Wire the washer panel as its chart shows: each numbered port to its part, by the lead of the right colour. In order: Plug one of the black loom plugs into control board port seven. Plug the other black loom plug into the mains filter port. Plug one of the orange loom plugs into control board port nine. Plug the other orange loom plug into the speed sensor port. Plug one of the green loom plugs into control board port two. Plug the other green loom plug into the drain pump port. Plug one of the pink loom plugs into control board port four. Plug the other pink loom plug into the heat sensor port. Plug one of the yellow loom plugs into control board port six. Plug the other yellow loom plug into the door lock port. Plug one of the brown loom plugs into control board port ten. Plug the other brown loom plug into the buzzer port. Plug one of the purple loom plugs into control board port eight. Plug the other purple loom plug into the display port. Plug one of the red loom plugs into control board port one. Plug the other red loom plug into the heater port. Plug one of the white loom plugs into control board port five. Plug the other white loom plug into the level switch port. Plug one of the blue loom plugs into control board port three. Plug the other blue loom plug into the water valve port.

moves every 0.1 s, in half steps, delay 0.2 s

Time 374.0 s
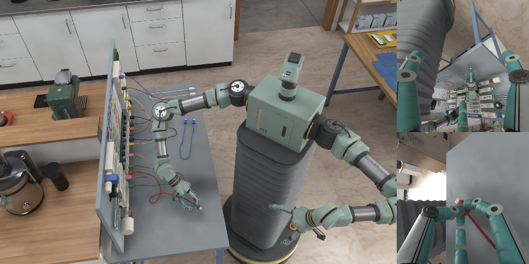C548 R482858453562563453450578538006t500496640i513502644m486502644e447773535 L575804401459585533479527406142t500582647i571459647m429459647e669751393

R471460521491544492500m534490475
R467462522492544494500t500508495
R467462522494546493500i466490474
R465462523494546495500m534490474
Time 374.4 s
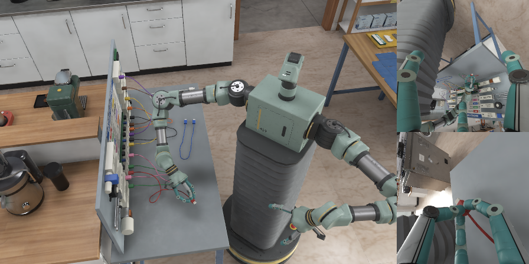C548 R476850456551557435465583545005t500496640i513502644m486502644e448771551 L575804401459585533479527406142t500582647i571459647m429459647e669751393

R463462524494546495500t500508496
R461462524495546497500t500507496
R459462523496546499500m535490474
R459464523496546501500i465490473m535490473
